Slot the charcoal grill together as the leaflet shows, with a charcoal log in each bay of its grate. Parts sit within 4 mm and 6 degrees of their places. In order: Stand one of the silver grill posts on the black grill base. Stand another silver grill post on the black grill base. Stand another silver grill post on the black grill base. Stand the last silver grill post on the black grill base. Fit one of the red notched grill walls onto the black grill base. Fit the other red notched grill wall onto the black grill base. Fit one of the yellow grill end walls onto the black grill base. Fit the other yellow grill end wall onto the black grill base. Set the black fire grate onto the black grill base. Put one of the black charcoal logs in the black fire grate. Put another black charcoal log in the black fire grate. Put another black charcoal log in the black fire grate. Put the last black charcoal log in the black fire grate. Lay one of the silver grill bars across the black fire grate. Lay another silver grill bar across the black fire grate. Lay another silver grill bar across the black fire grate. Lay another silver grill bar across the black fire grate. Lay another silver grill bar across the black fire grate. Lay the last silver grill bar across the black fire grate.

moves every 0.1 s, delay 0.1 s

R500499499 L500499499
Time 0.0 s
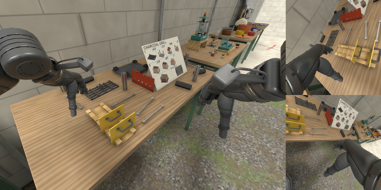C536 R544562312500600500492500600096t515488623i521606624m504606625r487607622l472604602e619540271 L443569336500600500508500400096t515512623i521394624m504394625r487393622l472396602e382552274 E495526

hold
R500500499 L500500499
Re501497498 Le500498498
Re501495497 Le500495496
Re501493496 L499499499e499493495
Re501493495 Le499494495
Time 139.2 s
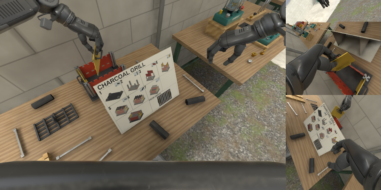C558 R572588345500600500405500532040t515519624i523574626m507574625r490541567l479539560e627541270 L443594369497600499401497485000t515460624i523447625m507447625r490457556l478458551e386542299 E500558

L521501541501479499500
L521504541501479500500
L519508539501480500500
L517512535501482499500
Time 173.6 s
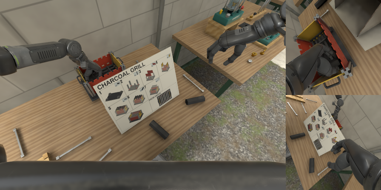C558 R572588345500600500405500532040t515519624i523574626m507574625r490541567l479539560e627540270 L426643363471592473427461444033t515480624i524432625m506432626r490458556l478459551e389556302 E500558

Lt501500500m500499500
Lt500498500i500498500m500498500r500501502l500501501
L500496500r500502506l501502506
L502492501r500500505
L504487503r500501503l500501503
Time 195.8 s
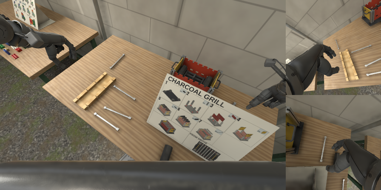C558 R621628316461590481580544542067t515506625i524588626m506588626r490540566l478539560e634551240 L422588346500600500460500408040t515480624i524426625m506425626r490460566l479461560e362540263 E500558

R514509485500521500500
R514510486499521500500
R514511486499521500500
R513511486499520500500
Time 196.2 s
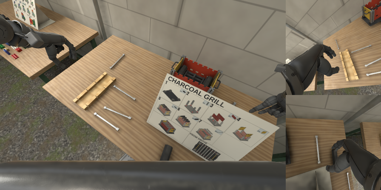C558 R627632311456590493588544518067t515506625i524588626m506588626r490540566l478539560e634551236 L422588346500600500460500408040t515480624i524426625m506425626r490460566l479461560e362540263 E500558

R513511486500520500500e498503491
R513511486500521500500e499504492
R513511486500521500500e499504492
R512511486500521500500
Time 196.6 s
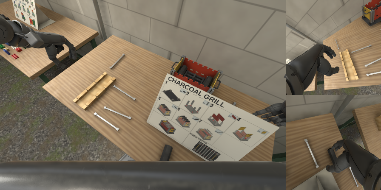C558 R632637306456590505589545492067t515506625i524588626m506588626r490540566l478539560e634552232 L422588346500600500460500408040t515480624i524426625m506425626r490460566l479461560e362540263 E500558

R512511486500521500500
R513511486499521500500
R513512486499520500500
R511512488500519500500
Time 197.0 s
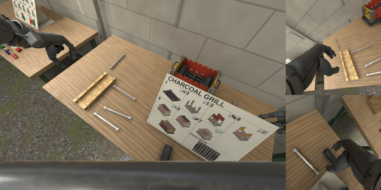C558 R638642301459589517583545467067t515506625i524588626m506588626r490540566l478539560e633553230 L422588346500600500460500408040t515480624i524426625m506425626r490460566l479461560e362540263 E500558

R509513489500516500500
R507515491500513500500
R505515495500508500500
R502513498500504500500
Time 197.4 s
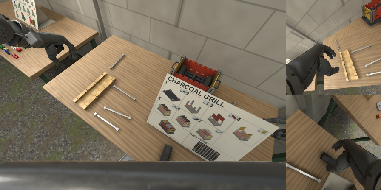C558 R642647296463589526573545449067t515506625i524588626m506588626r490540566l478539560e633552230 L422588346500600500460500408040t515480624i524426625m506425626r490460566l479461560e362540263 E500558

R500509499e502497509
R500504500e501496507
R499501501
hold
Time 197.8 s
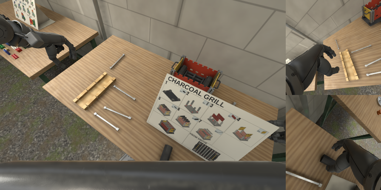C558 R643652296464589527571545446067t515506625i524588626m506588626r490540566l478539560e634552233 L422588346500600500460500408040t515480624i524426625m506425626r490460566l479461560e362540263 E500558

hold
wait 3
R499498501
hold
R499499501
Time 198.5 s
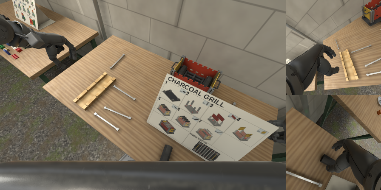C558 R642652296464589527571545446067t515506625i524588626m506588626r490540566l478539560e634552233 L422588346500600500460500408040t515480624i524426625m506425626r490460566l479461560e362540263 E500558

hold
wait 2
R498502501t500505500i500497500m500495500
R496506503
R493513505m500495500
